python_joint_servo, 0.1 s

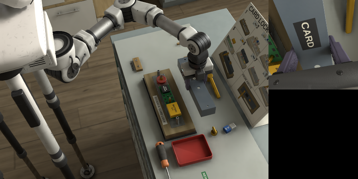R joints -42 93 87 105 86 93 27, 723 -93 958, -1 1 -100, 100 -1 -1, 56. Torso joints 665. Base. Camera 374 -912 2013, 8 64 -77, 97 -24 -10
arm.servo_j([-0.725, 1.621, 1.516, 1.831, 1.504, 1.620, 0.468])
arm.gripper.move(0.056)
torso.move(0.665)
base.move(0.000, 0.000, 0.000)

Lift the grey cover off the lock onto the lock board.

arm.servo_j([-0.712, 1.571, 1.587, 1.803, 1.577, 1.560, 0.486])
arm.gripper.move(0.046)
